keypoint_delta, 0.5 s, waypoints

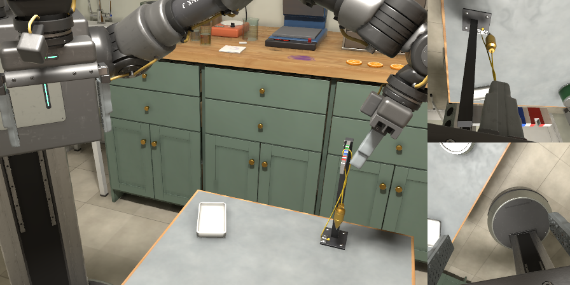R -209 245 544, 0 100 0, -92 0 -40, 110. L 252 358 664, -42 91 -1, -36 -17 -92, 0. Camera 555, 0 44 90, 100 0 0

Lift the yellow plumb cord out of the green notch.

R499500500501499500501500500 L459462507583522485583519485
